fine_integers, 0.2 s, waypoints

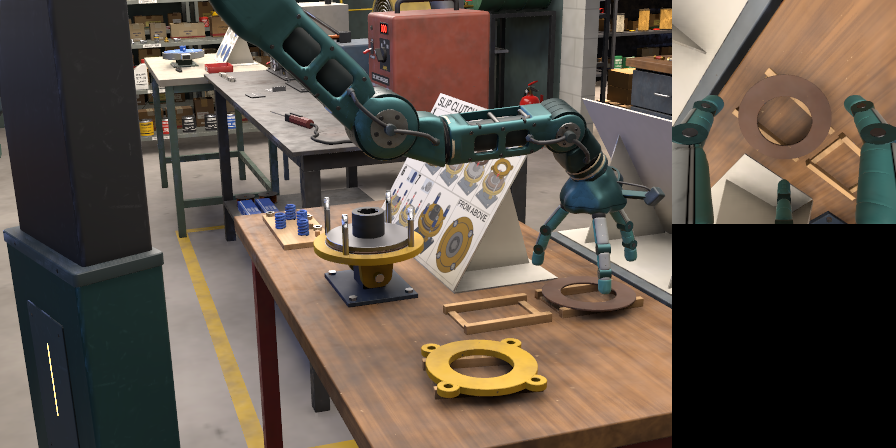R 596 -243 64, 3 -1 -100, -98 19 -3, 148, tips 0 -84 152, 73 42 152, -73 42 152. Base. Camera -491 -984 529, 59 75 -29, 78 -63 -4
59612,-24332,6354,-19832,24152,-436,14780,0,-8413,15241,7287,4207,15248,-7334,4234,15199,0,0,0

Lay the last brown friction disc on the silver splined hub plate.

59551,-24220,5842,-19702,24428,108,14780,0,-8477,15175,7341,4246,15224,-7329,4238,15203,1,0,0
